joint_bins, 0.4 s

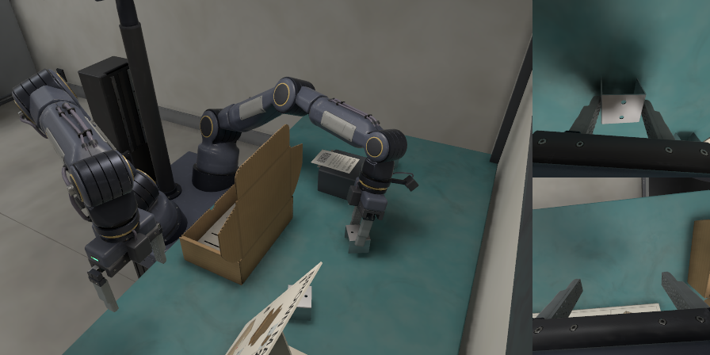R joints 4 -1 -18 86 -19 88 -23, 341 -440 157, 0 0 -100, 0 100 0, 110. L joints -19 63 7 35 -9 89 -125, 611 -28 40, -9 -27 -96, 51 -84 18, 56. Torso joints 424. Base. Camera 800 -728 724, -42 69 -59, 86 50 -4

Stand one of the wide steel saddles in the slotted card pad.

128 128 128 128 128 128 128 255 126 101 128 147 130 133 143 107 128 128 128 128
